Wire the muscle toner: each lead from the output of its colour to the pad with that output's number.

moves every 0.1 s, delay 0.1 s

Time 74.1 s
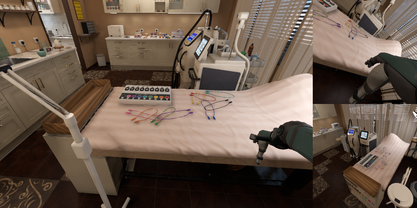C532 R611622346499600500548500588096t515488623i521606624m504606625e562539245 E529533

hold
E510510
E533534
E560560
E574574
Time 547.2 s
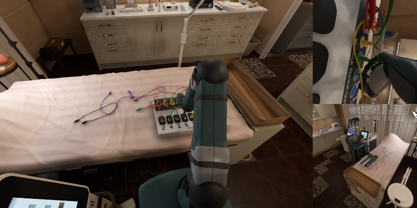C548 R556682419558565550435500576001t517535607i519556609m507544564e544565336 E488549

Rt503517490i504483488
R500502500t503518489i504482487
R500502500
hold
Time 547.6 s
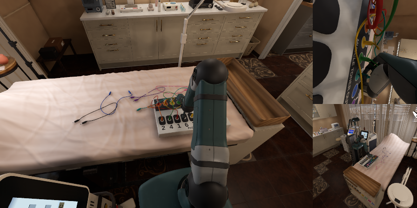C548 R556683419558565550435500576001t517535607i518556609m507545563e544566337 E488549

hold
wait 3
Rt502516491i503484489
R500500500t502508496i502493494m500499504
Rt501499499i500504498m500498508
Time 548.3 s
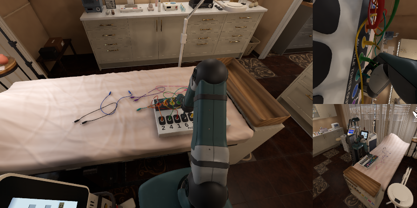C548 R556683419558565550435500576001t517535607i519556609m507545563e544566337 E488549

R500499500499500501500t501495500i499508498m500500506
R501497500497503504500t500494501i498508499m500500506
R502494502495505507500t500495501i498507500m500500505
R503493502493507510500t500498500i499503500
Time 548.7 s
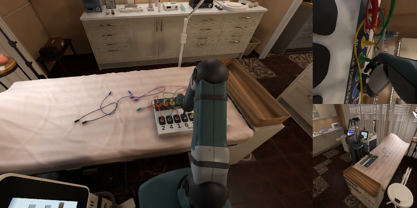C548 R556683419557567547436500577007t518531606i518563607m507544571e544565336 E488549

R503493502491509511500i500500501
R503493502492510512500
R503494502493511512500i500498500
R502494502493511512500t500501500
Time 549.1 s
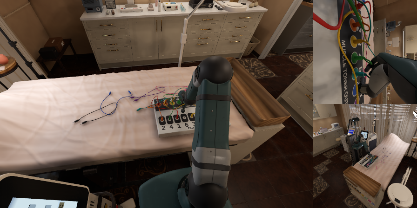C548 R557681419550580532446500584010t518529607i518565608m507544574e545561333 E488549

R502496501493511512500
R501497501495512511500
R501498501496512511500
R501499500496513511500
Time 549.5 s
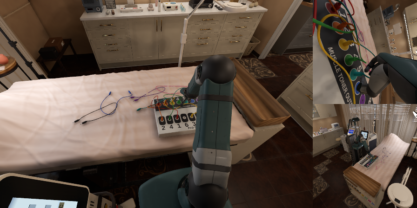C548 R558679419539591516461500592009t518530606i518564608m507544574e546560332 E488549

R501499500496513511500
R501499500497513511500
R501499500498514511500
R500499500499514511500
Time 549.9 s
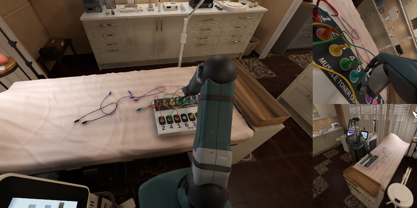C548 R557679419525597505480500598009t518530606i518564608m507544574e546560332 E488549

R500500500499514510500
R500500500500514510500
R501500500500513510500
R501499500500511508500
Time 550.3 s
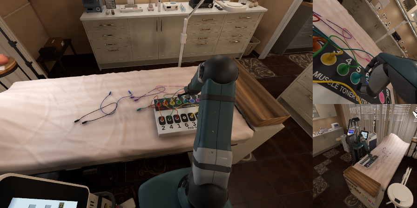C548 R557679419508600500504500600009t518530606i518564608m507544574e547560332 E488549

R500499500501509506500
R500500500501505504500
hold
R500500499500500500500
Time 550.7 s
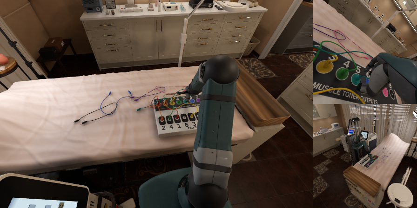C548 R557679419500600500515500599009t518530606i518564608m507544574e548560332 E488549

hold
R500500500
hold
Rt500504500i501495500
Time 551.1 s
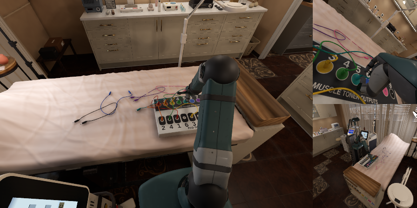C548 R557679419500600500515500599009t518530606i518564608m507544574e548560332 E488549

R501500499
Ri501495500
Rt500502500i500495500
R501500500t500502500i500495500
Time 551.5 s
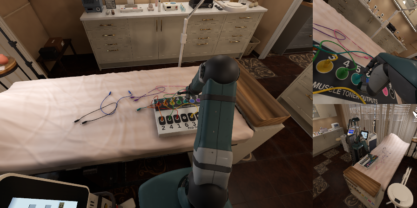C548 R557679419500600500515500599002t518534607i519558608m507544575e548560332 E488549

Rt500502500i500495500
R500501500t500503500i501495500
R500503500t500503500i501495500
R499504500t500504500i501495499
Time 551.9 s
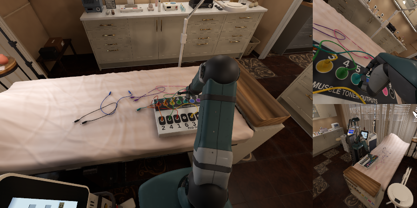C548 R557679419500600500515500599000t518536607i519553608m507544575e548560332 E488549

R499505500i500500499
R499506499t500503498i500495497m500500499
R500507499t502512492i503487491m500500497
R500508499t503519487i505480485
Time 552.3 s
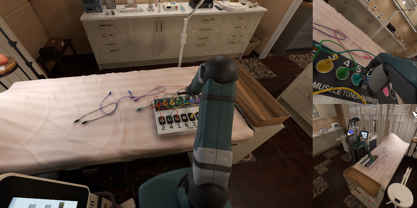C548 R557680419500600500515500599000t517537606i519553608m507544574e548561333 E488549

R500509499t504522485i506478483m500500497
R499509499m500500497
R499510498i505478483m500500497
R499511498m500500497
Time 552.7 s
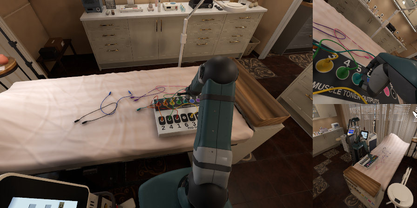C548 R557681419500600501515499599000t517537606i519553608m507544571e548561333 E488549

Rm500500497
hold
Rm500500497
hold
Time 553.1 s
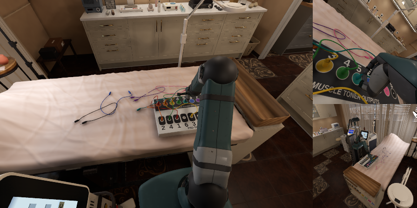C548 R557681420500600501515499599000t517537605i519553608m507544568e548562334 E488549

Rm500500497
hold
Rm500500497
R500512498
R501514498
R502514498
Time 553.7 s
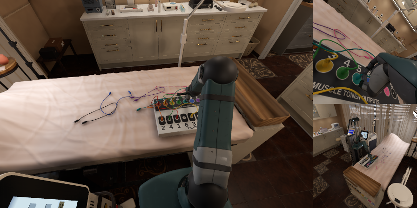C548 R557681420500600501515499599000t517537605i519553608m507545563e548562334 E488549

hold
hold
R500507499499500500500
R500502499500500500500t503517491i504484488m500500502
